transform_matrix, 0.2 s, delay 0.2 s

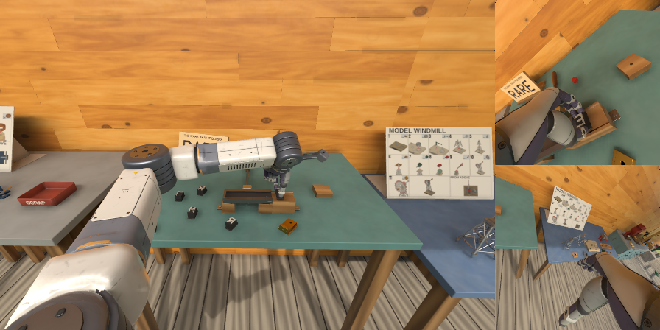R 538 -199 332, 0 0 -100, 100 0 0, 96, tips 15 -12 123, 21 106 124, 4 106 125, -13 107 122, -28 104 102. L 620 373 76, 0 0 -100, -71 -70 0, 23, tips 16 -27 124, 24 -64 125, 6 -65 125, -10 -43 56, -22 -42 51. Head 42 28. Camera 118 61 481, 65 59 -47, 67 -74 0
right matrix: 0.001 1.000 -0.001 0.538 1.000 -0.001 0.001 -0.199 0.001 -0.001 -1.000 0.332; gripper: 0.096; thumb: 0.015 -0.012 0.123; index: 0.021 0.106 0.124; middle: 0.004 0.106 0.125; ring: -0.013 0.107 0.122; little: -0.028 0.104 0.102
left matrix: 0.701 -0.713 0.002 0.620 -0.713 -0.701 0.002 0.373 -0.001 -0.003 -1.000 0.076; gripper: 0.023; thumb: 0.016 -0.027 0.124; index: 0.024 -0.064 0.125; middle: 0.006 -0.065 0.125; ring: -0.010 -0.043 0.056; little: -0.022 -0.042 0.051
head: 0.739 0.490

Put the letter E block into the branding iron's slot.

right matrix: 0.001 1.000 -0.001 0.537 1.000 -0.001 0.001 -0.198 0.001 -0.001 -1.000 0.332
left matrix: 0.701 -0.714 0.002 0.616 -0.714 -0.701 0.002 0.377 0.000 -0.003 -1.000 0.074; gripper: 0.008; thumb: 0.019 -0.048 0.118; index: 0.022 -0.051 0.121; middle: 0.006 -0.056 0.122; ring: -0.011 -0.042 0.056
